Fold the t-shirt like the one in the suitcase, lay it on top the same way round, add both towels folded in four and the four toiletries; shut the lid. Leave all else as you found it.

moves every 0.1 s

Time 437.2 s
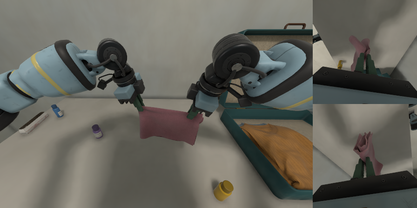C536 R531563318484595527473522406008e609537280 L487563329527595516520478596008e406533285 E500534

R518499509500488498500e506503496 L507498491501486501500e503490499
R518499509500488498500e511501492 L508498491501487501500e504488498
R518499509501489498500 L509499490501487501500e505492500
R515499509501491498500 L507499492501489500500e504494500
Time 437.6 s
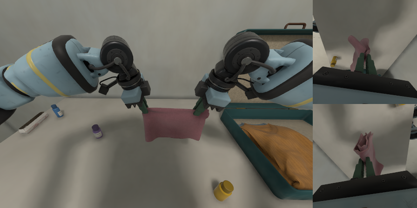C536 R536562321481595525488523403008e613537278 L491562325525595521504477597008e408529285 E500534

R512502506500493498500 L504502494501492501500
R508499504 L501499498501495501500
hold
hold
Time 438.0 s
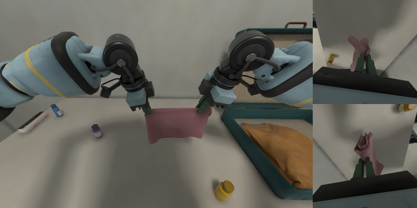C536 R539561322480595524497524403008e615538277 L494561322523594525495476597008e410527285 E500534

hold
hold
hold
hold
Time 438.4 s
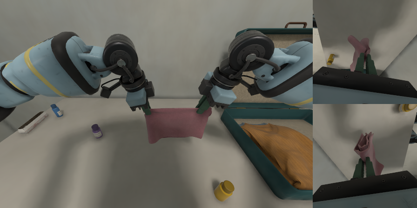C536 R539561322480595524497524403008e615538277 L494561322523594525495476597008e410527285 E500534

hold
hold
hold
hold
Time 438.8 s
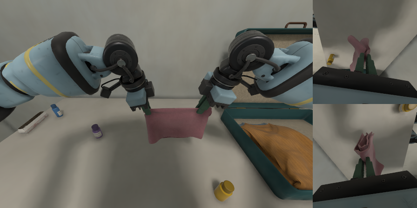C536 R539561322480595524497524403008e615538277 L494561322523594525495476597008e410527285 E500534

hold
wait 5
R503500502501501498500 L496500501
R503499502 L496499501500498501500
R503498502501501497500 L497498502501498501500
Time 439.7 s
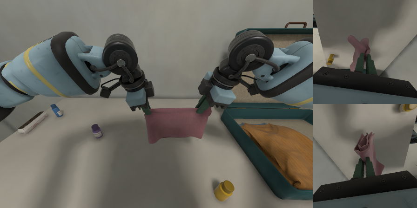C536 R539561322480595525497525403008e614537277 L494561322523594525495476597008e410527285 E500534

R503498502502502496500 L497498502502498502500
R503499502502502496500
R503499501501501496500 L497499501501498501500
hold
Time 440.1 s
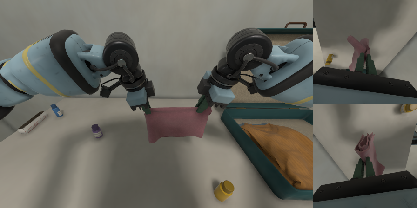C536 R539560323484595527496527404008e613536277 L494560322522594527494474596008e410526285 E500534

hold
hold
hold
B500499500
B500497500
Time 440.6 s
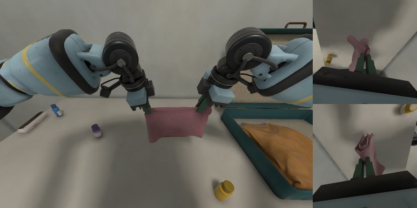C536 R539560323484595527497527404008e613536277 L494560322522594527493474596008e410526285 E500534

B500495500
B501493500
B501491500
B501489500
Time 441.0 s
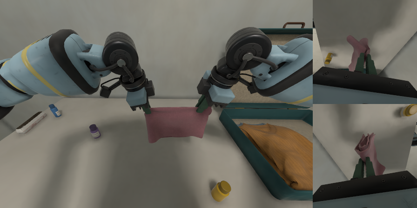C536 R539560323484595527497527404008e613536277 L494560322522594527493474596008e410526285 E500534

B501488500
B501487500
B501485500
B501483500
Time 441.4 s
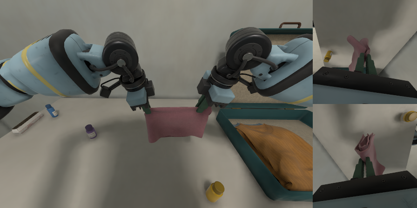C536 R539560323485595527497527404008e612536277 L494560322522594527493474596008e409526285 E500534

B502481500
B502480500
B502478500
B502477500
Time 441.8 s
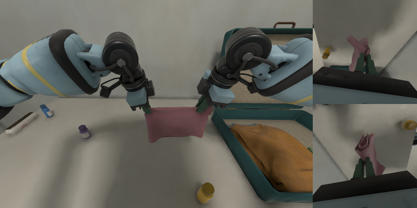C536 R539560323484595527497527404008e612536277 L494560322522594527493474596008e409526285 E500534

B502475500
B502474500
B502473500
B502471500
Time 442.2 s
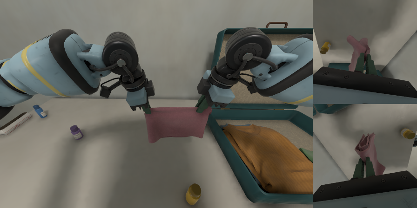C536 R539560323484595527497527404008e612536277 L494560322522594527493474596008e408526285 E500534

B502470500
B502469500
B503468500
B503466500
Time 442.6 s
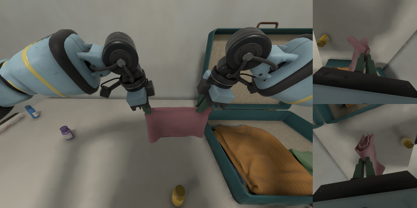C536 R539560323484595527497527404008e613536278 L494560322522594527493473596008e410526285 E500534

B503465500
B503464500
B503464500
B503463500
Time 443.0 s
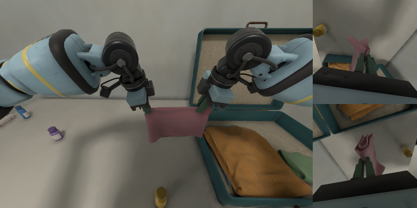C536 R539560323484595527497527404008e611536277 L494560322522594527493474596008e408526285 E500534

B503462500
B503461500
B503461500
B503461500
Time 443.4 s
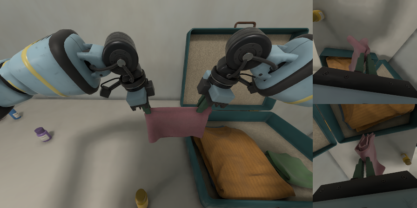C536 R539560323484595527497527404008e611536277 L494560322522594527493474596008e408526285 E500534

B503460500
B503459500
B503459500
B503459500
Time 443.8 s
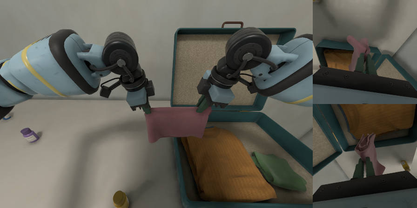C536 R539560323484595527497527404008e613536278 L494560322522594527493474596008e410526285 E500534

B503459500
B503458500
B504458500
B504459500
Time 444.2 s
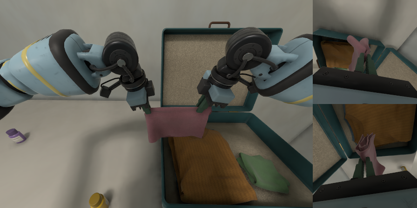C536 R539560323484595527497527404008e611536277 L494560322522594527493473596008e408526285 E500534

B503459500
B503459500
R503500501 B503459500
B503460500
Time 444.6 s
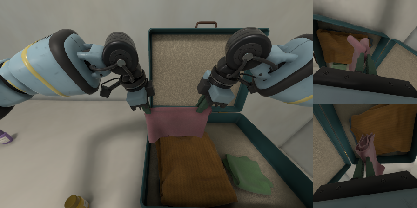C536 R539560323484595527497527404008e611536277 L494560322522594527493473596008e408526285 E500534

B503460500
B503460500
B503461500
B503462500
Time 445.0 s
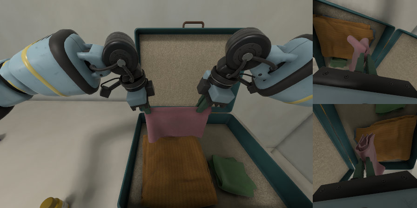C536 R539560323484595527497527404008e611536277 L494560322522594527493474596008e408526285 E500534

B503463499
B503463500
B503464500
B503465500
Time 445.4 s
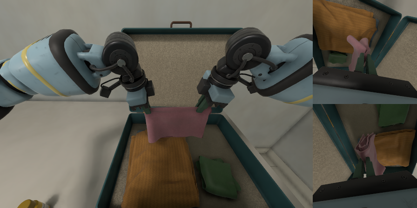C536 R539560323484595527497527404008e611536277 L494560322522594527493474596008e408526285 E500534

B503466500
B503468500
B502469500
B502470500
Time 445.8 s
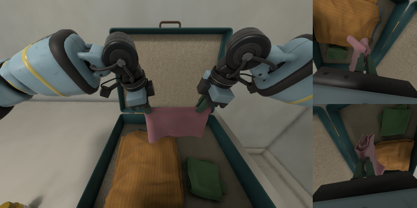C536 R539560323484595527497527404008e611536277 L494560322522594527493474596008e408526285 E500534

B502470500
B502472500
B502473500
B502475500
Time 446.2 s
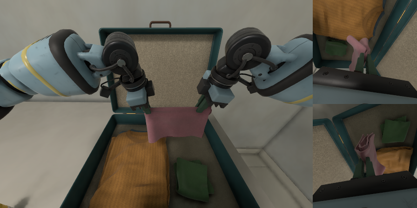C536 R539560323484595527497527404008e613536278 L494560322522594527493474596008e410526285 E500534

B502476500
B502478500
B502480500
B502481500
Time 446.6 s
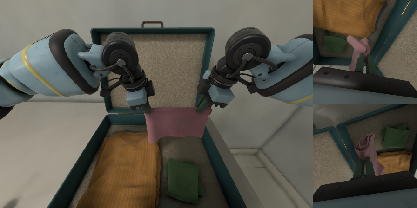C536 R539560323484595527497527404008e612536277 L494560322522594527493474596008e409526285 E500534

B501482500
B501484500
B501486500
B501488500
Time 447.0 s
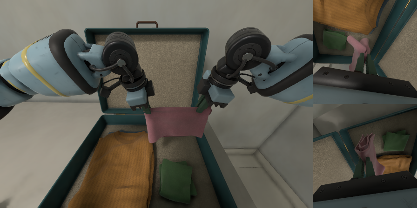C536 R539560323484595527497527404008e612536278 L494560322522594527493473596008e409526285 E500534

B501489500
B501491500
B501493500
B500494500
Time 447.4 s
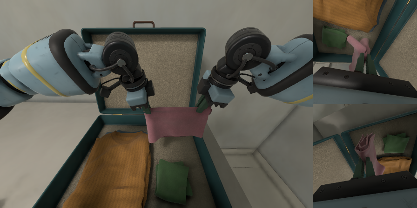C536 R539560323484595527497527404008e612536278 L494560322522594527493474596008e409526285 E500534

B500496500
hold
hold
hold
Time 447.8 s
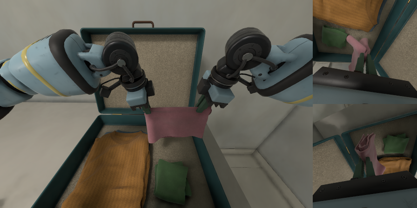C536 R539560323484595527497527404008e613536278 L494560322522594527493474596008e410526285 E500534

hold
hold
R500500500500500500500 L500500500500500500500
R500500500 L500500500
